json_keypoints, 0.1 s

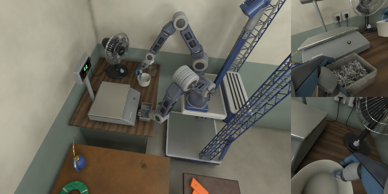R 669 -46 975, -14 45 -88, 89 -33 -31, 0, tips 13 35 105, 17 47 105, 4 45 105, -11 40 102. L 573 261 930, 1 -54 -84, -100 -1 0, 81, tips 5 10 102, 18 -89 104, 2 -84 106, -12 -95 100. Camera 541 921 1946, 4 -62 -78, -99 -13 5
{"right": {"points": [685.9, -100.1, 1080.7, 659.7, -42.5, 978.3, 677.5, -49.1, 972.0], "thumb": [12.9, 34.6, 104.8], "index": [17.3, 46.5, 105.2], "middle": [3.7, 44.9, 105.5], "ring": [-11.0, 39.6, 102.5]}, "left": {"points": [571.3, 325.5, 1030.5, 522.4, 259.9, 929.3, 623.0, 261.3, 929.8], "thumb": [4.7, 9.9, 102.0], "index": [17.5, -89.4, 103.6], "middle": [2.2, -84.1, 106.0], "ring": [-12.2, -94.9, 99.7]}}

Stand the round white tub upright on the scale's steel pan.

{"right": {"points": [688.3, -97.0, 1118.4, 662.2, -39.3, 1015.9, 680.0, -45.9, 1009.7], "thumb": [13.6, 47.2, 100.1], "index": [17.0, 40.4, 102.7], "middle": [3.5, 41.1, 103.7], "ring": [-10.6, 38.9, 102.3]}, "left": {"points": [571.9, 326.2, 1026.9, 527.7, 260.0, 926.6, 617.1, 260.9, 926.4], "thumb": [-3.3, -11.1, 103.3], "index": [17.7, -78.5, 106.6], "middle": [2.9, -65.0, 105.0], "ring": [-12.7, -91.3, 101.1]}}
